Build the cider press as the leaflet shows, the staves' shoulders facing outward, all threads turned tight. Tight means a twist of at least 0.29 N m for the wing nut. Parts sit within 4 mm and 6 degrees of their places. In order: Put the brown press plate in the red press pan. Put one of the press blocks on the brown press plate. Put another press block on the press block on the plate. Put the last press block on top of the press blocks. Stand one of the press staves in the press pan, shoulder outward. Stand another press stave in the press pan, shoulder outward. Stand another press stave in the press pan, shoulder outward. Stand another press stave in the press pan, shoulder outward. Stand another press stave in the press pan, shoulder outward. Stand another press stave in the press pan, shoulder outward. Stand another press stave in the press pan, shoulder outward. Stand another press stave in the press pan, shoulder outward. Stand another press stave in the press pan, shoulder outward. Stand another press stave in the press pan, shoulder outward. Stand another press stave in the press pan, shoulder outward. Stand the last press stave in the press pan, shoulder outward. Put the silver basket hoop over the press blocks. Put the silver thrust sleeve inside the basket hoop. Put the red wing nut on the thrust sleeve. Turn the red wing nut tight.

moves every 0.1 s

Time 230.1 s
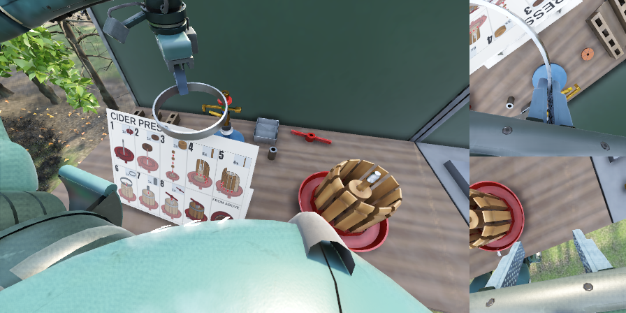C550 R621564267510597524593500462066e629542186 L474559345494599513459486590004e407521318 E522550

L537495475500499500500
L524497483
L511499492499500499500
hold
hold
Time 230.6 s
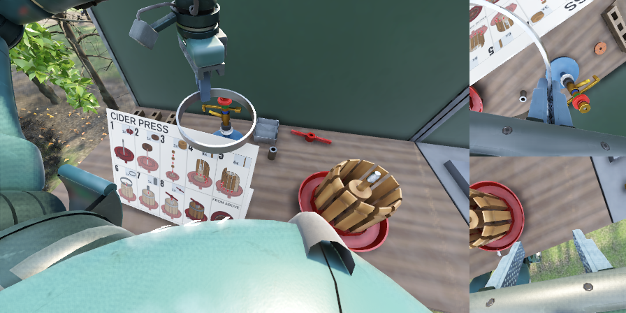C550 R621564267510597524593500462066e629542186 L486558337493599514458485590004e415516322 E522550

hold
B500499499
B501495496
L501499499 B503490491
B505485486
B506480482
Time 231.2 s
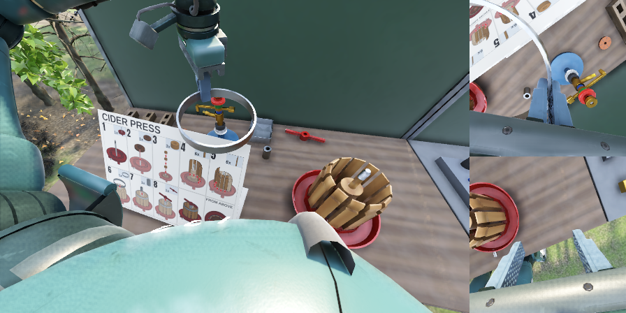C550 R621564267510597524593500462066e629542186 L486558337494599514458485590004e415517322 E522550

B507475478
B509472474
B509469472
B510466469
B510465468
